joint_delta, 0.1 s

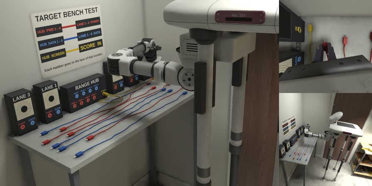R joints -14 92 88 94 -90 -66 -5, 721 -390 918, 12 -42 -90, -97 -25 -1, 15. Torso joints 608. Base. Camera -333 999 1450, 61 -71 -35, -77 -63 -7

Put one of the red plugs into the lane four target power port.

R451519499563534494373485 T501
